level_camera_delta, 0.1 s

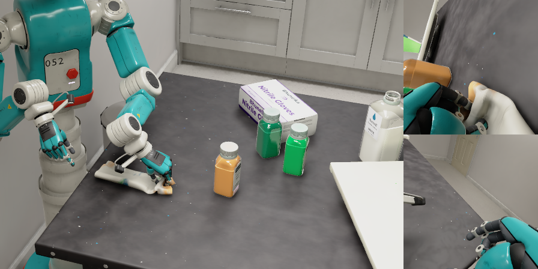R -259 786 1111, 50 86 8, 16 0 -99, 24, tips 10 7 82, 10 54 83, 4 29 49, -6 27 43, -14 26 39. L -64 878 1142, 7 98 19, -95 1 32, 2, tips 10 -23 80, 10 -41 81, 5 -29 44, -6 -28 39, -14 -26 36. Camera 888, 2 54 84, 100 -3 0

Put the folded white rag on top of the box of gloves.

R500500500500500500501t500500500m500500500r500500500l500500500 L498502501500500500498t500499500i501503500m500500501r500500500l500500500
